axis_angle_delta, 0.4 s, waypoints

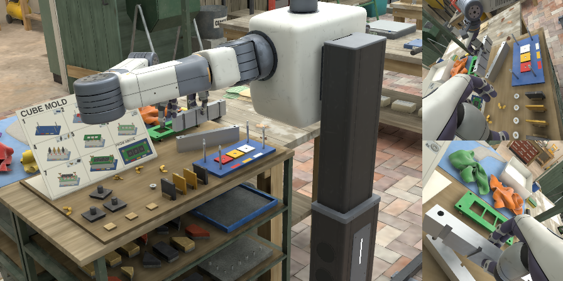R 600 -92 146, 0 1 -100, 100 2 0, 17, tips 15 30 124, 23 62 125, 6 62 126, -10 42 57, -22 42 51. L 385 211 263, 0 0 -100, -53 85 0, 61, tips 15 -9 125, 24 -85 126, 6 -84 126, -10 -40 66, -22 -39 60. Base. Camera -837 1092 861, 69 -59 -41, -67 -75 -4

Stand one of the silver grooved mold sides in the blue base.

right position: -9.9 0.4 2.9; rotation: -0.17 0.98 0.09 0.3; gripper: 0.2; thumb: 0.3 3.0 -1.2; index: -0.2 -1.4 -0.6; middle: -0.1 -1.5 -0.7; ring: 0.0 0.0 0.0; little: 0.0 0.0 0.0
left position: -0.1 0.0 0.0; rotation: 0.74 -0.67 0.03 0.1; thumb: 0.0 0.0 0.0; middle: 0.0 0.0 0.0; ring: 0.0 0.0 0.0; little: 0.0 0.0 0.0
base: 0.0 0.0 0.0
